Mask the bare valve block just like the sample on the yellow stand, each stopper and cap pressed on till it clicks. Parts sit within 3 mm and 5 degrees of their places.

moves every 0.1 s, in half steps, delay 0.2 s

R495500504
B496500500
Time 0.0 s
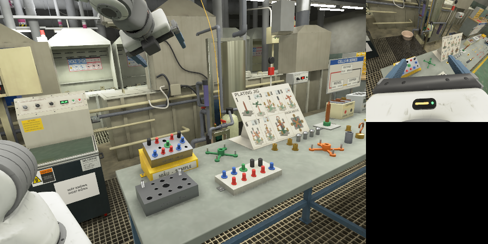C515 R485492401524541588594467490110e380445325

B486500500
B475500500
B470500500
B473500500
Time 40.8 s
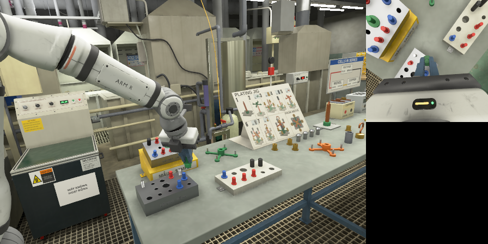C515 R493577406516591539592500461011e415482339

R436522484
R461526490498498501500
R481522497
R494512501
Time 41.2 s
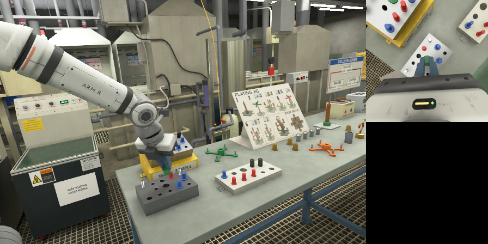C515 R477580401515591540594500465011e403480330

hold
hold
hold
hold
hold
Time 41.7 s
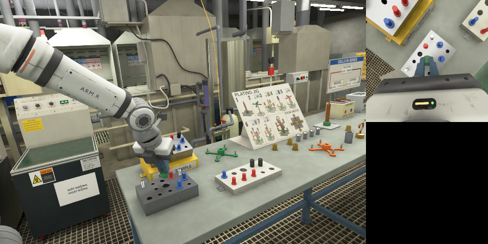C515 R476581401514591540594500466011e403480330

R497512503
R496522502
R496532502
R499532503
R497530503
R497524503
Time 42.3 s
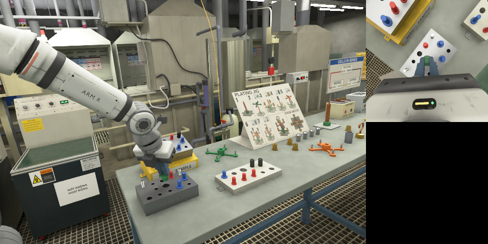C515 R476584401514591540594500466011e404481331

R497522503
R499520503
R497514503
R497506503
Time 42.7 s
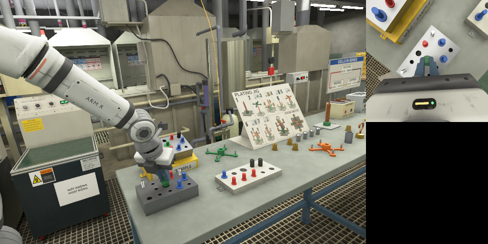C515 R476590401514591540594500466011e407481334

R497502503
hold
hold
R497512503
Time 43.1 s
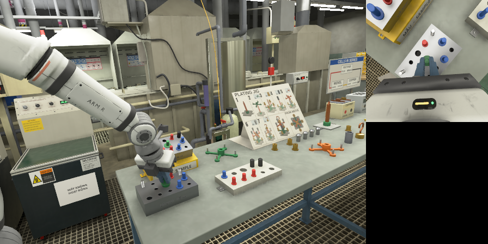C515 R476591401514591540594500466011e408481334

R498522505
R499530507
R499530509
R499532509
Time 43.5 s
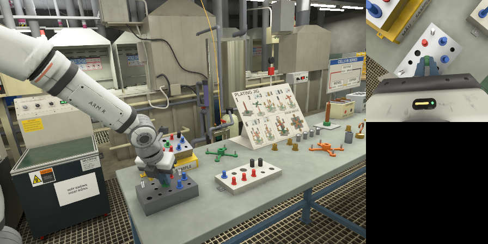C515 R476592401515590540594500466011e409481335

R499528509
R499514507
R497500503
R499498503
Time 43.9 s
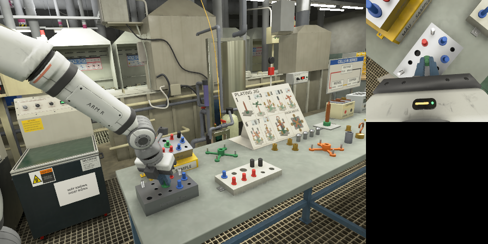C515 R476592401515590541594500466011e409481335

hold
R499496503
hold
hold
R499496503498502501510
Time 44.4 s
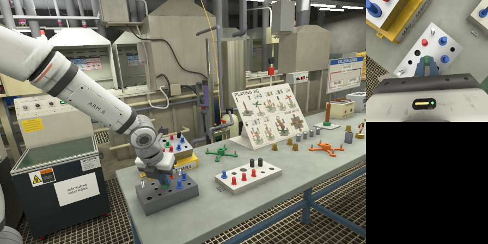C515 R476592401514591540594500466011e408481335

R499496503498502501509
hold
R496502502
R497498503498500501500
R497486503
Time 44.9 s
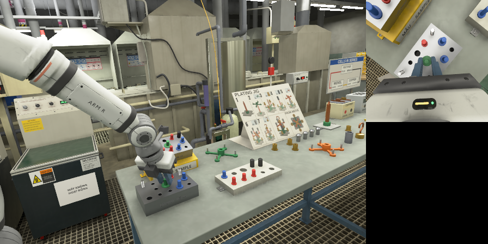C515 R476591401515591540594500465020e408481334

R510470504
R534460509498502501500
R567466515498506501500
R593484519498512501500
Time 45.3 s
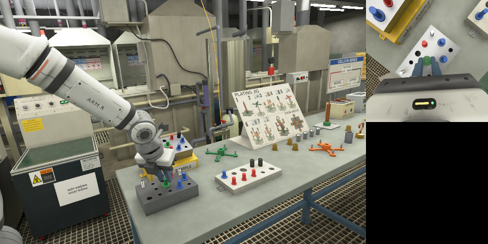C515 R478587401514591540594500465020e407481333

R609498521498516501500
R613504521500520500500
R613506521499522498503
R612506522499522498500
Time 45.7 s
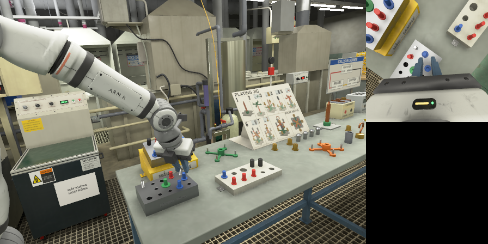C515 R497584404517591538591501458020e419483341

R612506522497522499500
R613506521500522500500
R613504521499522498500
R613504521499520498500
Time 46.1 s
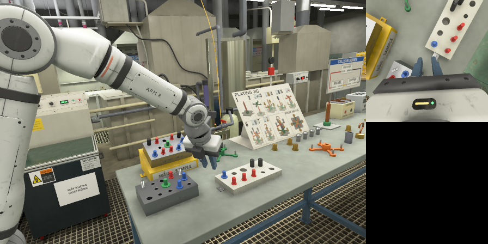C515 R517584407522591535584501446023e430488346

R608506524499516498500
R601512522500512500500
R581518517
R555524511
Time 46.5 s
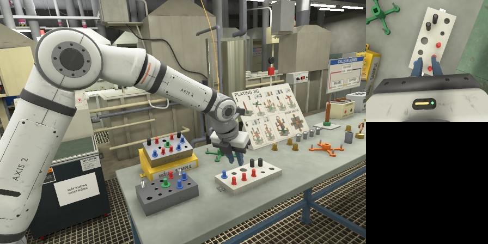C515 R542585411526591531576500435023e449499355

R527522506
R508514503
hold
hold
